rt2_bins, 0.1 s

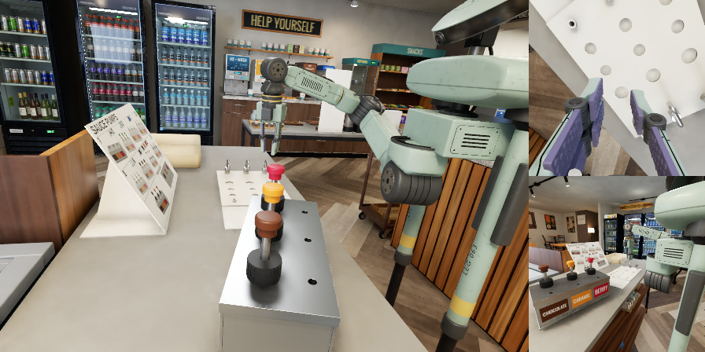R 578 -260 162, -3 -6 -100, 94 -35 -1, 28. Base. Camera 607 688 397, -2 -94 -34, -100 -1 8

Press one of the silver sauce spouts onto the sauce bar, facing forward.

0 128 113 123 127 126 141 195 128 128 128
